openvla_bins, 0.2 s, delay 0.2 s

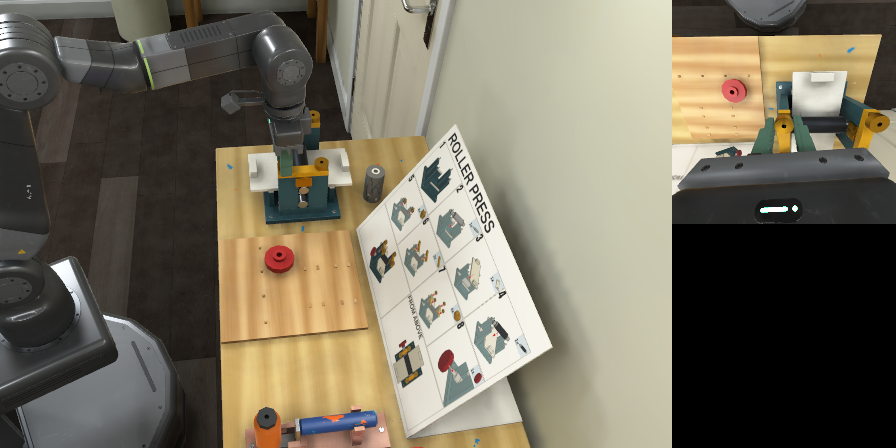R -94 -111 1100, -6 63 77, -22 -76 61, 26. Base. Camera 937, 5 -63 -77

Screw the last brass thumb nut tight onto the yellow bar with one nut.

128 128 128 127 142 146 0 128 128 128
